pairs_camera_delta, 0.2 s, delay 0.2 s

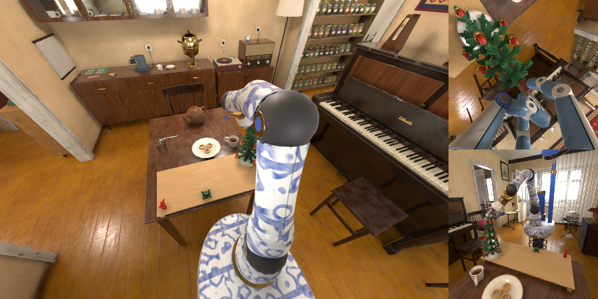R 143 -126 753, 47 18 86, 54 -83 -12, 24, tips 0 28 102, 14 7 147, -14 8 147. Base. Head -18 47. Camera 778, 0 -68 -73

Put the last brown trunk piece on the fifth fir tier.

position x=+0 y=+0 z=+0 rotation rx=+0.0 ry=-0.1 rz=+0.0 grip=+12 thumb thumb_x=+0 thumb_y=+1 thumb_z=+0 index index_x=+8 index_y=+5 index_z=-2 middle middle_x=-8 middle_y=+4 middle_z=-2 | base forward=+0 left=+0 turn_left=+0.0
